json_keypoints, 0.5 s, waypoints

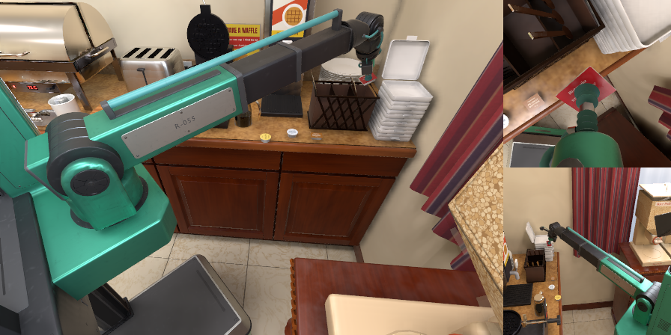R 911 -102 1120, 46 -6 -89, 41 -87 27, 0. Camera 65 -479 1474, 47 56 -68, 77 -64 0
{"arm": {"points": [855.9, -95.4, 1226.7, 906.8, -93.4, 1117.6, 915.0, -110.8, 1122.9]}}

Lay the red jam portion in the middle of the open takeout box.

{"arm": {"points": [1039.5, -181.0, 1236.3, 1037.5, -171.9, 1116.2, 1042.2, -191.3, 1116.3]}}
